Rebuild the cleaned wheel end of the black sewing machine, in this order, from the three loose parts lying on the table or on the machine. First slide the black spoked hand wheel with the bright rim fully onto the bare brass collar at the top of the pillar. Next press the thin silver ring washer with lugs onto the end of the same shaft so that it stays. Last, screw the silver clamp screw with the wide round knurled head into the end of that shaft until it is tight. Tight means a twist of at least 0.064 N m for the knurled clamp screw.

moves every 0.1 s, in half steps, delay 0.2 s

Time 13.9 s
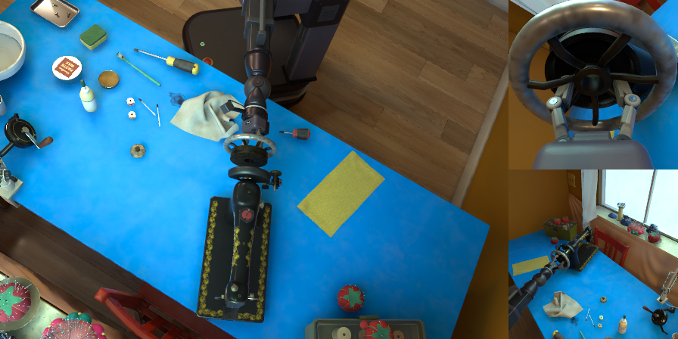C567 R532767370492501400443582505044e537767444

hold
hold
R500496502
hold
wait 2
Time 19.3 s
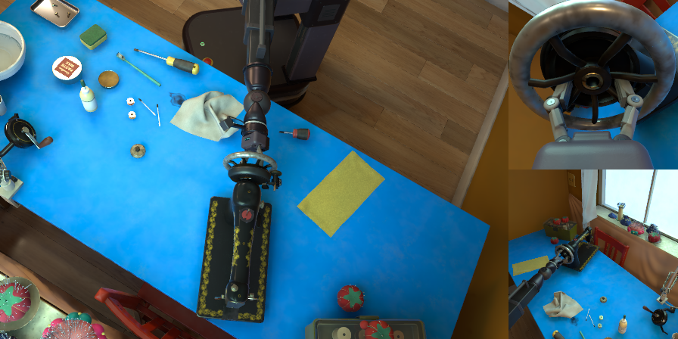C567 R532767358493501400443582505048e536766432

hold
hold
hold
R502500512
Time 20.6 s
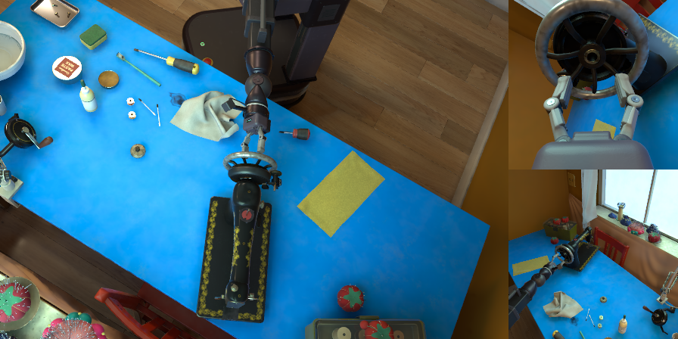C567 R533767371493501400443582505048e537766445

R500496500
R500486500e498488500
R500476500e498478500
R500466500e498468500
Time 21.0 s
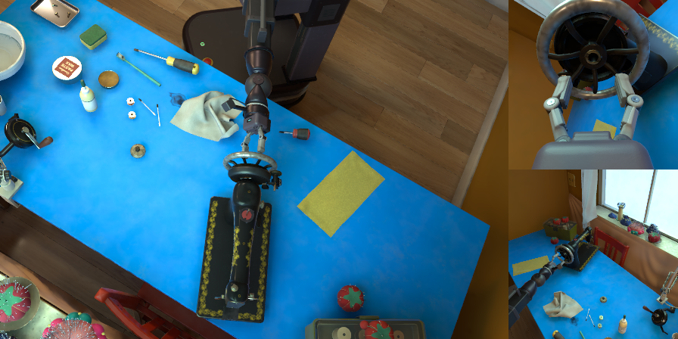C567 R533766371493501400443582505048e537766445

R500460500e498460500
R500452500e498458500
R500444500e500456500
R500442500e500456500
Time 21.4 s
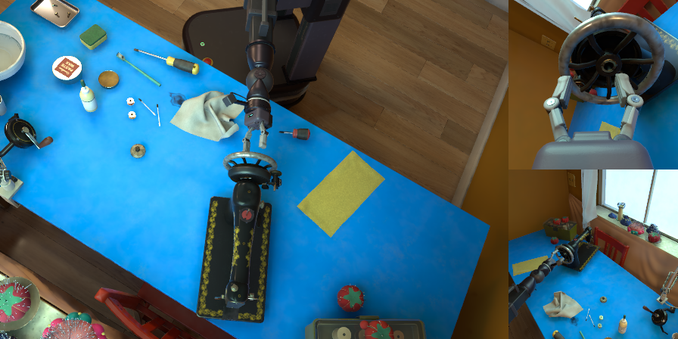C567 R533759371493501400443582505048e537759445

R500444500e500456500
R498448500e498456500
R498448500e500456500
R500448500e500456500
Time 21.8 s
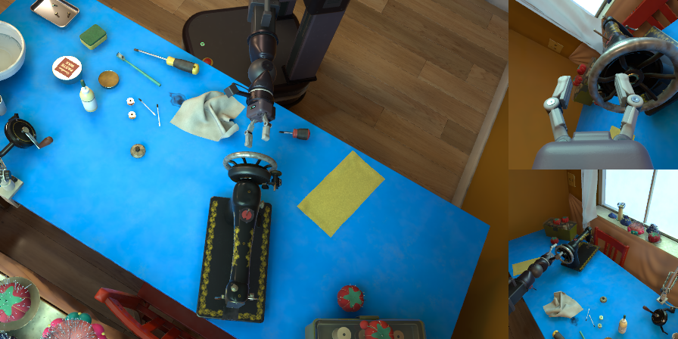C567 R533748371493499400443582503048e537749445

R502448500e500456500
R500450500e500456500
R500450500e500456500
R500450500e500456500
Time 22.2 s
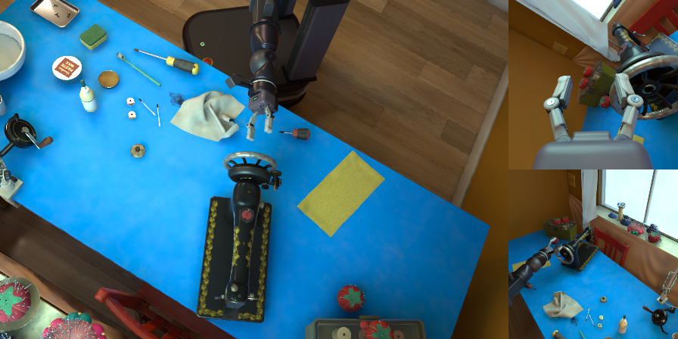C567 R533738371493499400443582503048e537739445

R500450500e500456500
R500448502e500456500
R500448502e500456500
R500448500e500456500
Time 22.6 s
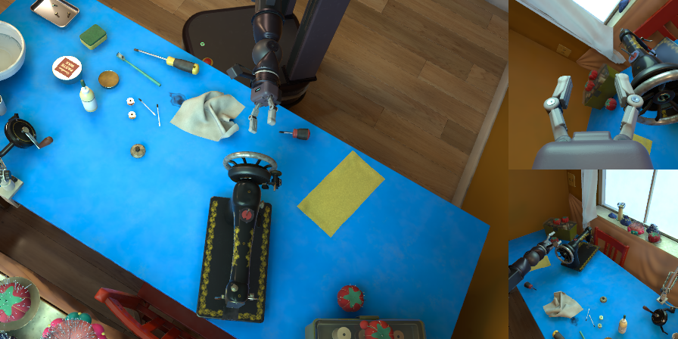C567 R533728371493499400443582503048e537729445

R500448498e500456498
R500450500e500456500
R500450500e500456500
R500450500e500456500
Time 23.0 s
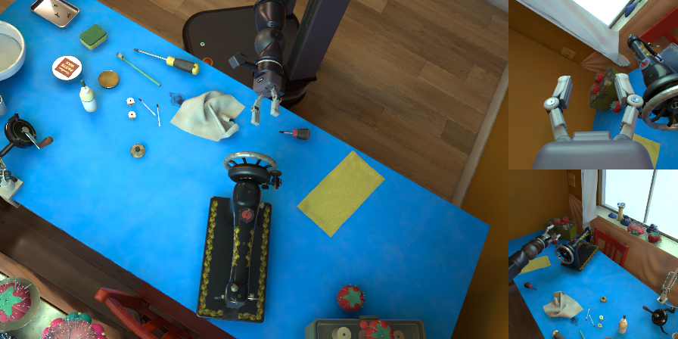C567 R533718371493499400443582503048e537719445

R500452500e500456500
R500456500e498456500
R500464500e498458500
R500474500e498472500
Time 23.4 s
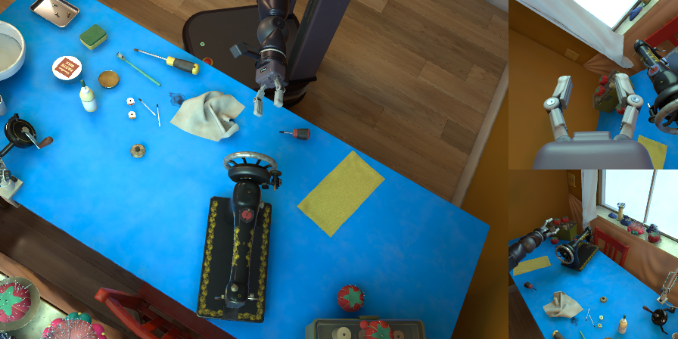C567 R533708371493499400443582504048e537709445

R500486500e498486500
hold
hold
R475506476500512474497
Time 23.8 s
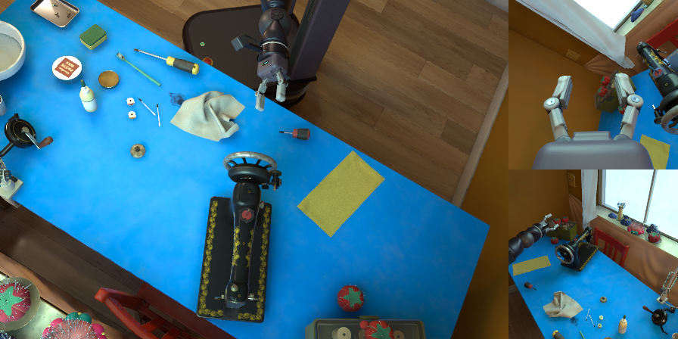C567 R533703371493501400443582505048e537703445

R452514453501524450500
R445524442504528440500
R449530445504528440500
R454534449506528440500
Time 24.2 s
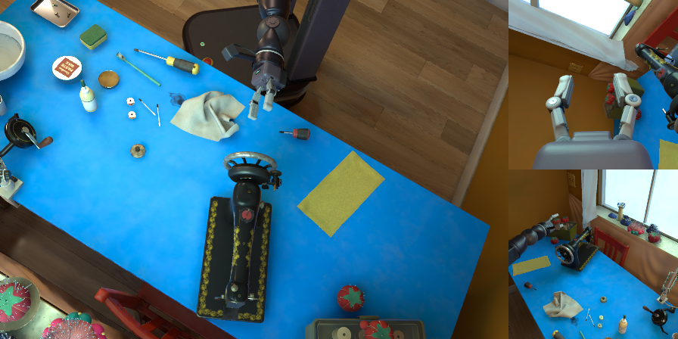C567 R526705364482505402465593511045e536703439

R460542452508528441500
R466548453510528441500
R474550456510528441500
R482554457512526441500
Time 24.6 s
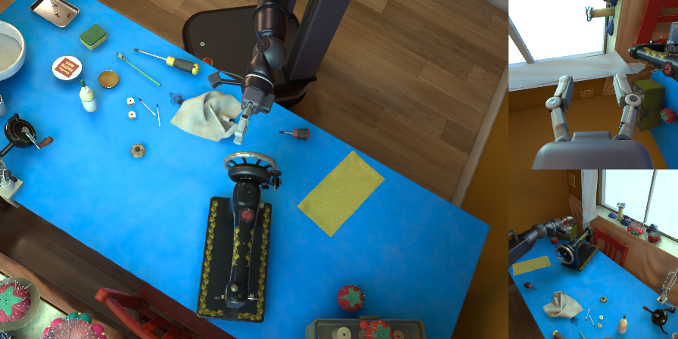C567 R517713353468521408512598518045e534703425

R490556458514524441500
R499558460514524439500
R507558463516524440500
R515556464518522440500
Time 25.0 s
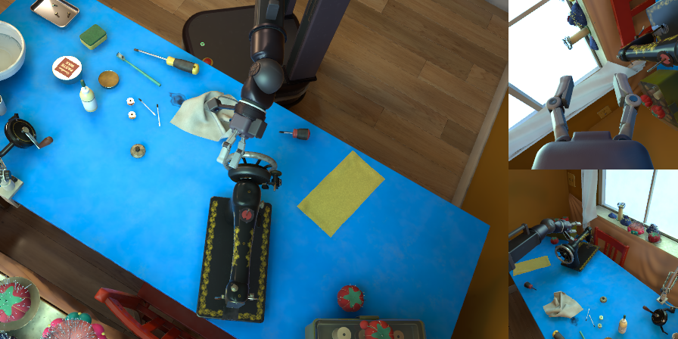C567 R514725344465544417557580519045e532703411

R523554463520520440500
R533550464522520440500
R541546465524518441500
R549540466524516441500
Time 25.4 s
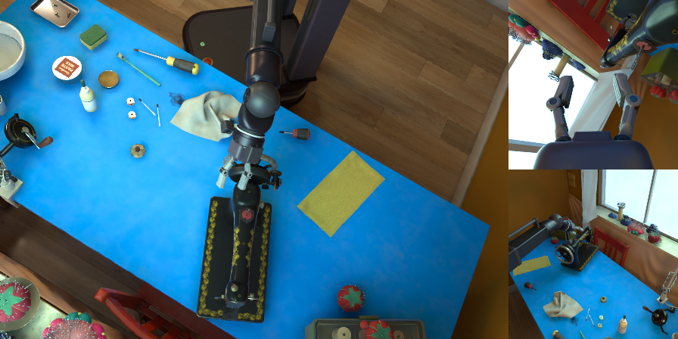C567 R518736335478568430588544516045e530703397

R549530468524514445500
R531516482515508466500
R511504495506502487500
R500498502
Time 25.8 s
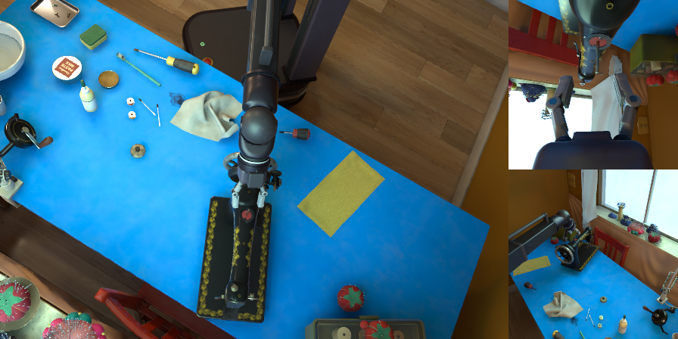C567 R528744328502583445600503508045e529703382

hold
hold
R498500500
R496498501
hold
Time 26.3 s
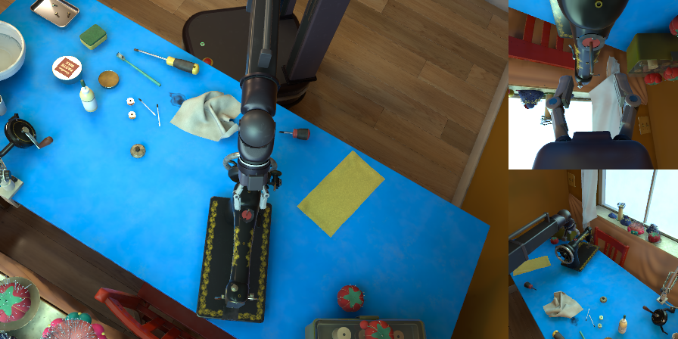C567 R528744328504584445600500508045e528703380

R498500500
hold
hold
R500504500
R500518500e500518500
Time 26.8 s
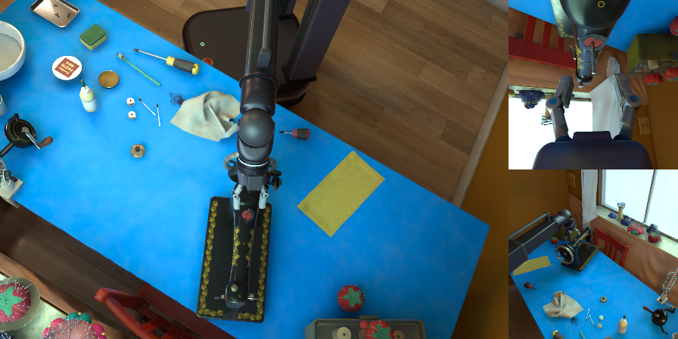C567 R528744328504584446600500508045e527703380

R500534500e500534500
R500546500e500542498
R500548500e500544498
R500540500e500540500
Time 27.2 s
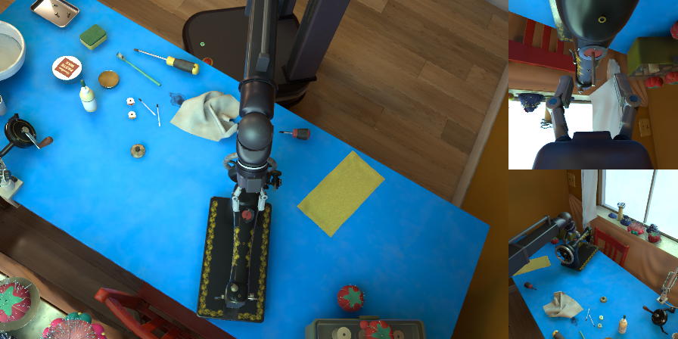C567 R528749329504584446600500508045e527707380

R500524500e500524500
hold
hold
hold
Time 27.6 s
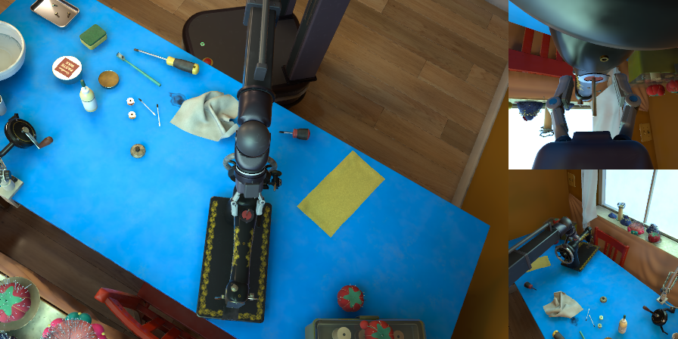C567 R528756328504584446600500508045e527715380

hold
R500502500502500500500
hold
hold
hold
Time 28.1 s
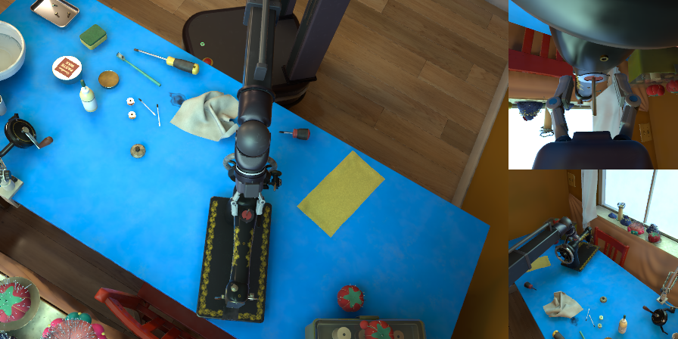C567 R528756329504584446600500508045e528715380

R500500500500500500488
hold
hold
hold
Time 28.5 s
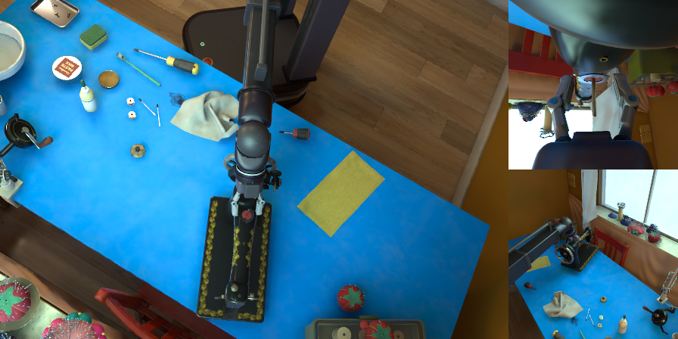C567 R528756329504584446600500508039e528715380

R498500500500498500510
R498500500500492500500
R498500500500488500500
R498500500500486500500
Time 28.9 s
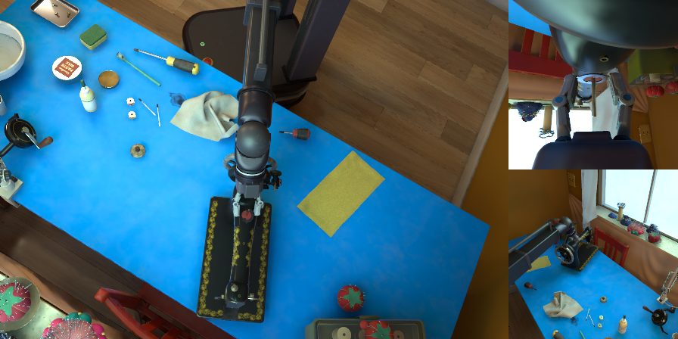C567 R528756329505584447600500510035e527715380

R498500500500488500500
hold
hold
hold
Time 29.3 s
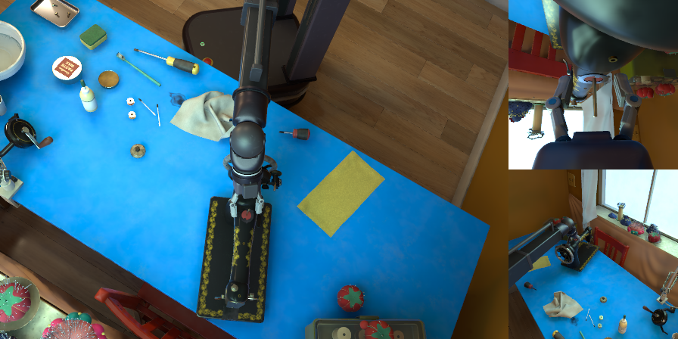C567 R527756328509584447598500518045e525715379

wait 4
R500500500500512500500
R502500500500522500500
R502500500500516500500
hold
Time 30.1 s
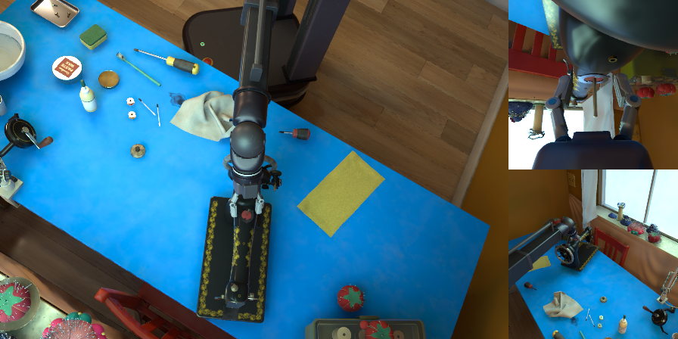C567 R527756328508584447599500515045e526715380

hold
hold
R500498500500500500485
hold
hold
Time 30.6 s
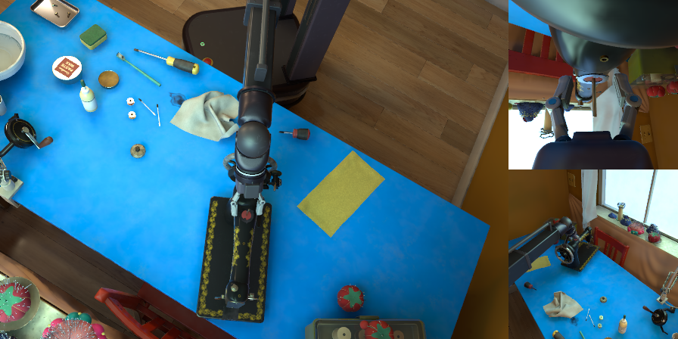C567 R528756328504584447600500508045e528715380

hold
hold
hold
hold
hold
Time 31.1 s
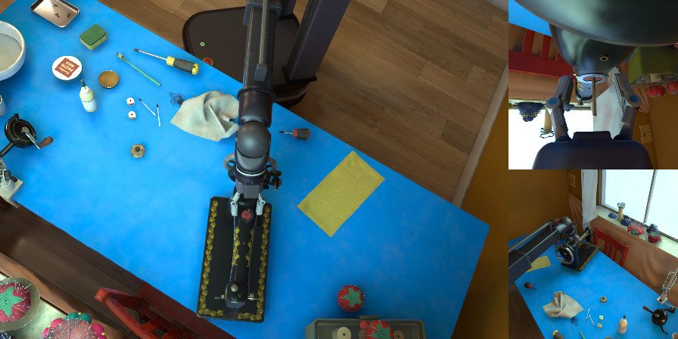C567 R528756328504584447600500508043e528715380

hold
R500500500500500500493
R500500500500500500504
hold
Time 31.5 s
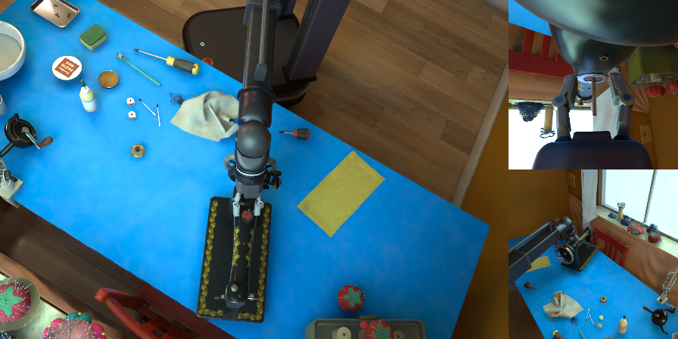C567 R528756328504584447600500508035e528715380

hold
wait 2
R498496500
R498482500e498484502
R500466500e500466502
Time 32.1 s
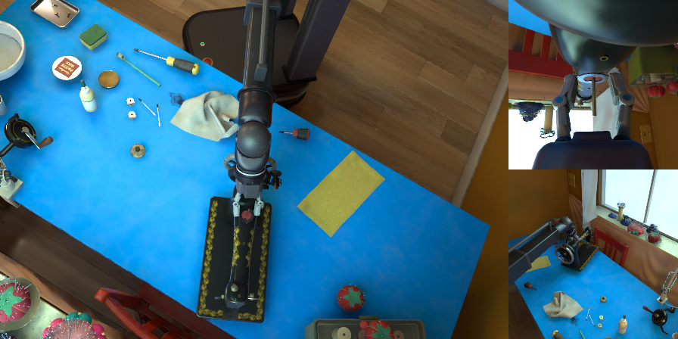C567 R528756328504584447600500508035e528715380

R500452502e499458504
R500450500e499456504
R500456500e500456500
R500470500e500470500
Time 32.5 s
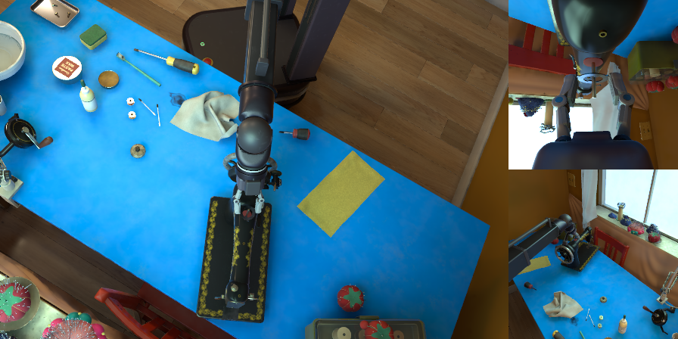C567 R528750329504584446600500508035e527709380

hold
hold
hold
hold
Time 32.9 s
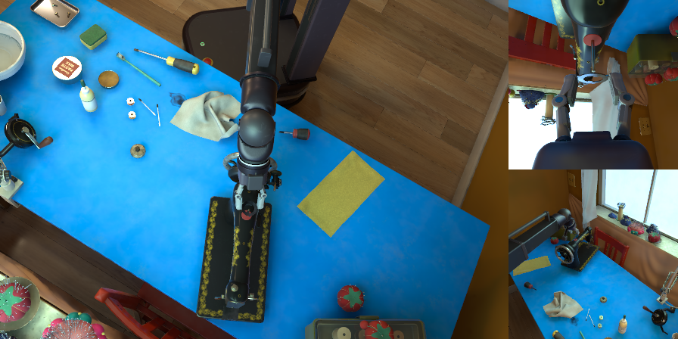C567 R528743329504584447600500508035e528702380

R498498514495476520500
R496494526490454541500
R496490532489446549500
R498490530491446549500
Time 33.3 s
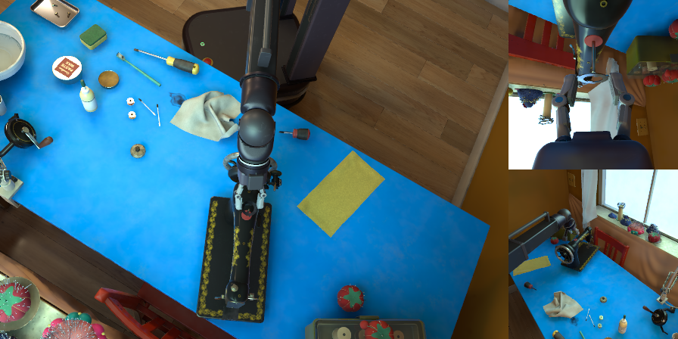C567 R527743329503584446599506515035e528702381

R498490530493446550500
R498490530495448552500
R500488532497448552500
R500488530497448552500
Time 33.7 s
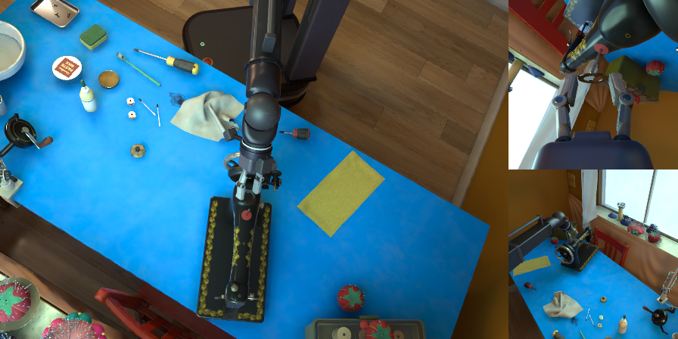C567 R527741336496580440576541550035e530702391

R500488530497448554500
R500488530497450554500
R502488531499452554500
R502486531501452555500
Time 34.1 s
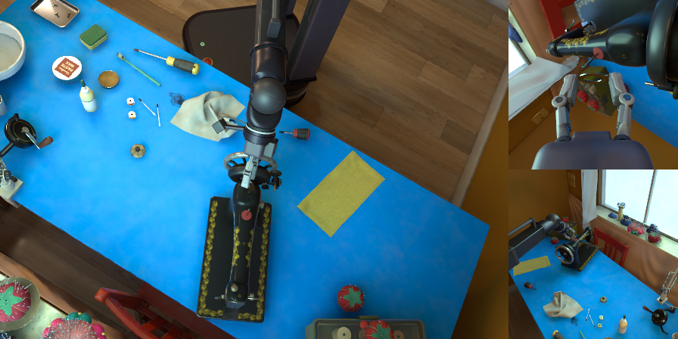C567 R527739343489575435530565570035e533702400

R502486531500452557500
R502486531502452557500
R504486529502454557500
R506486529502454557500
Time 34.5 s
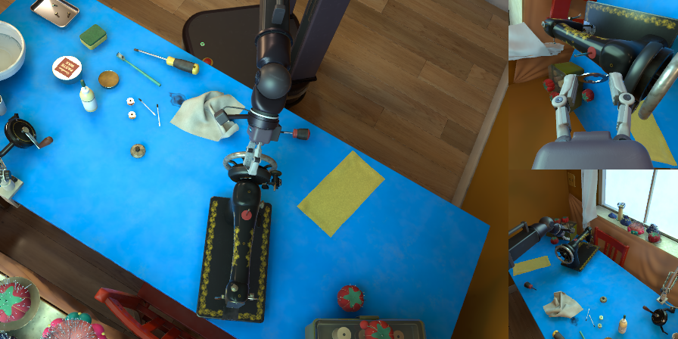C567 R527736350484569429476567571035e536702409

R506484531504454559500
R506484531504456559500
R506484531504458559500
R508484531504458561500
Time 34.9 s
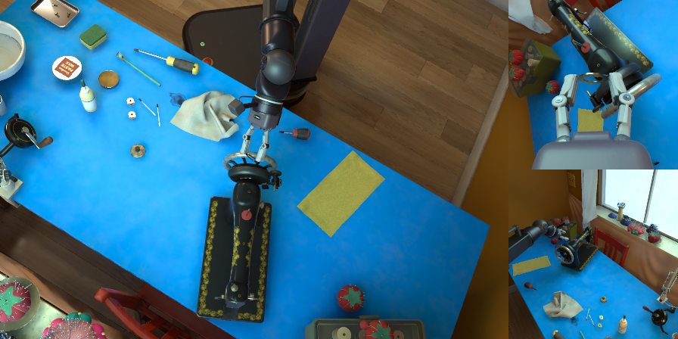C567 R528733356481563425429544555035e538702418

R508484531506458561500
R510484530506460561500
R510482530505462563500
R510484528504464559500
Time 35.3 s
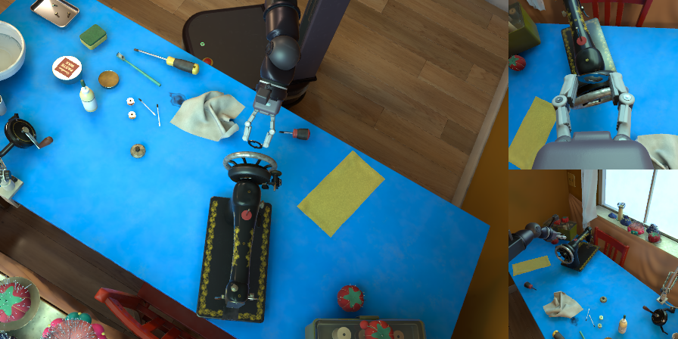C567 R530730363478556420404503528035e541702427

R507490519503478537500
R501496506500492512500
hold
R498500500500500500500
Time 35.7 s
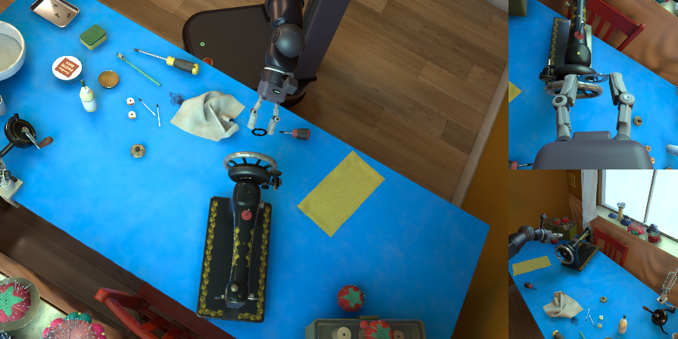C567 R532727369477550416406465505035e543702435

R500500500
R500508500e500506500
R500520500e500518500
R500532500e500532500
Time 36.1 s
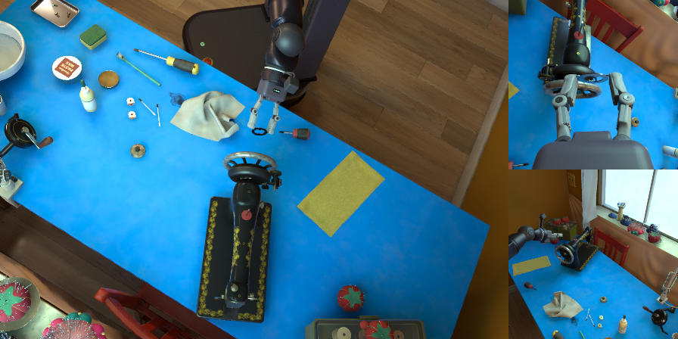C567 R532727368477549416407464504035e543702435

R500544500e500540498
R500554500e498544498
R500560500e499544496
R500554500e498544498
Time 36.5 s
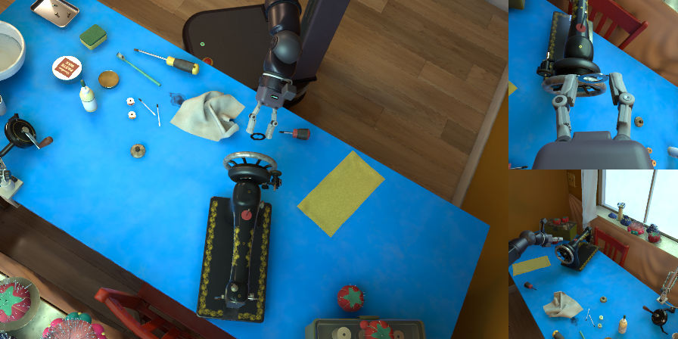C567 R532734369477550416407464504035e543709435

R500552500e498544500
R500552500e498544500
R498550500e498544500
R498550500e498544500
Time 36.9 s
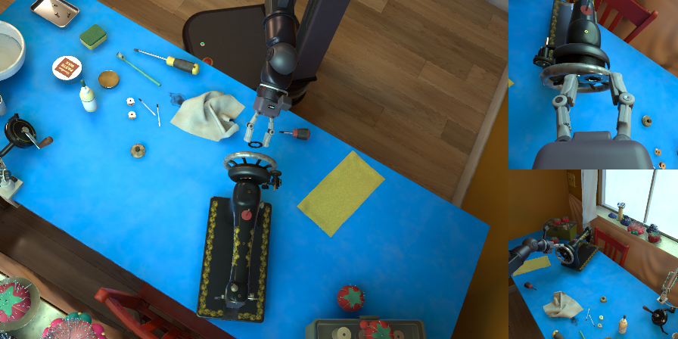C567 R532745369478551417407465503035e543719434

R500552500e500544500
R500552500e500544500
R500552500e500544500
R500546500e500544502
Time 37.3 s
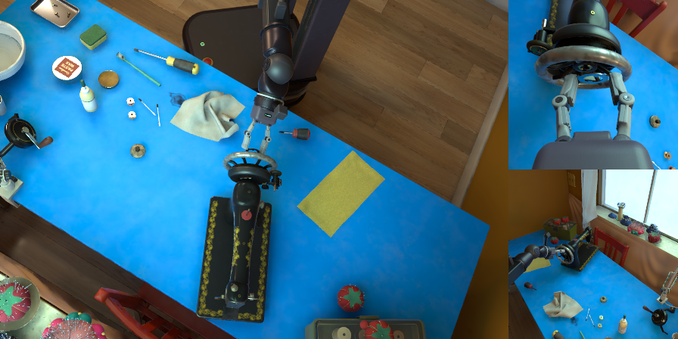C567 R532755368478551417407465503035e542729434

R500536500e501542504
R500522500e499526504
hold
hold
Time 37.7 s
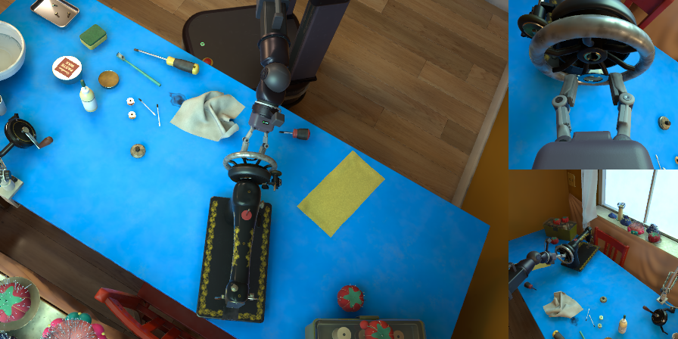C567 R532764368477550416407464504035e543739435

R499496492
R498496482498500500500
R498498473
R497502475500500500500
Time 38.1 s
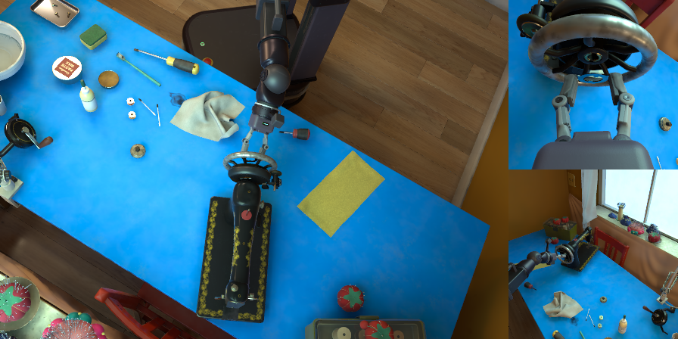C567 R532763367477549416407464504035e543739434

R498502484
hold
hold
hold
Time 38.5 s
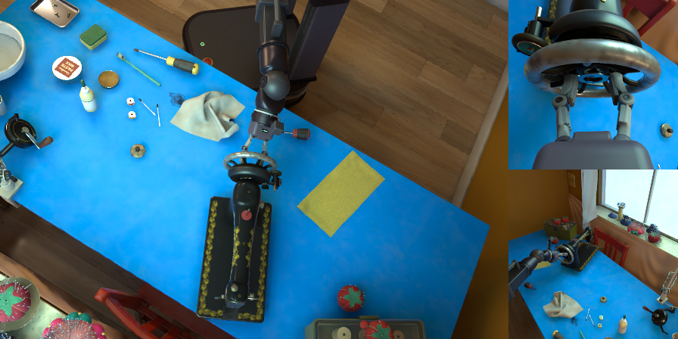C567 R532764363477549416407464504035e542739429

R500502500
R500506500
R500508500
hold
hold
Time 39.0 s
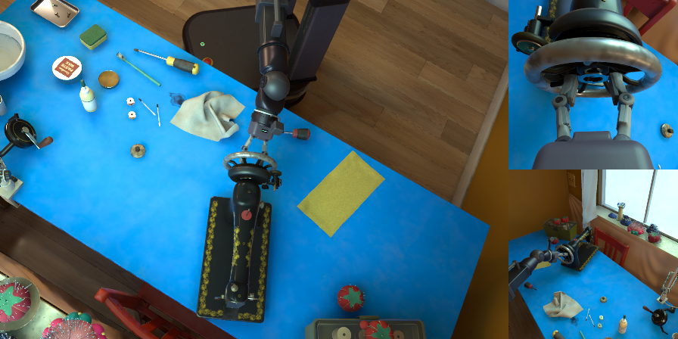C567 R532764363477549416407464504035e542740429

R498500500502500502500
R498498498503500510500
R501494496502500516500
R501494494500500512500
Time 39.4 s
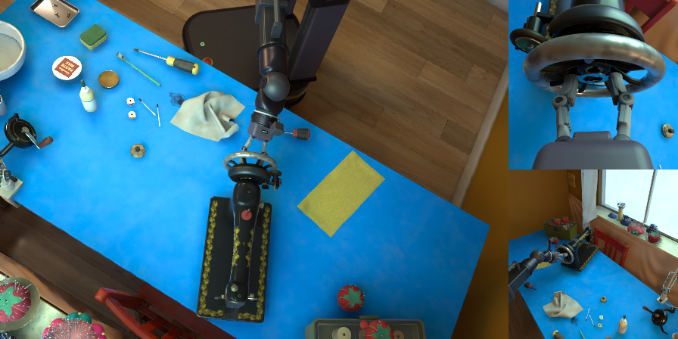C567 R531765363477549416407464504035e542741429

hold
R499500496
hold
hold
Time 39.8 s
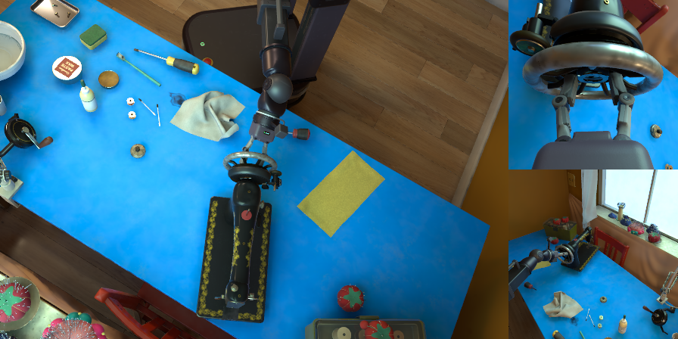C567 R532764362473548416410456504035e544741428

hold
R500498500
R500498498
R501500496
R499500494
R499500492
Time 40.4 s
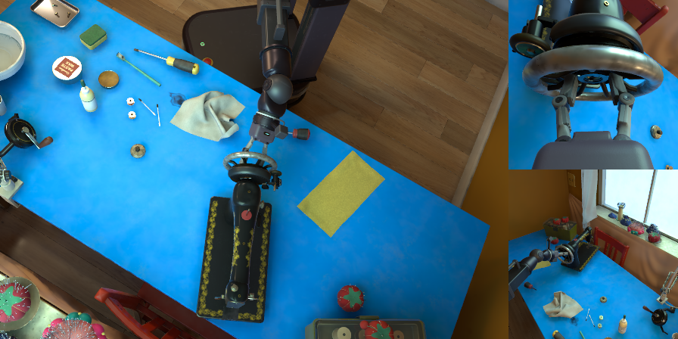C567 R532764361473548416410456504035e544741428

R499500492
R499500492
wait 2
R499500496
R500500500
R500500502
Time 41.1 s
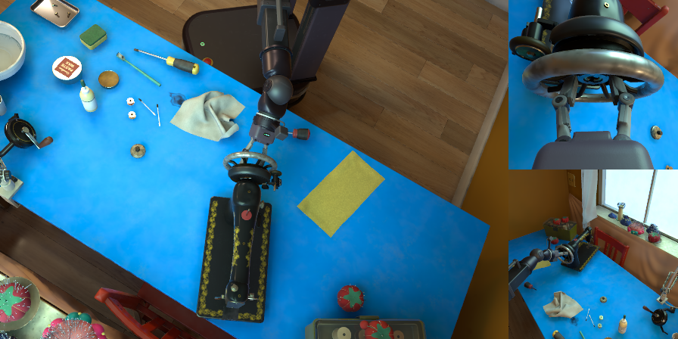C567 R532764361473548416410456504035e544741427

hold
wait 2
R501498508
R500498516
hold
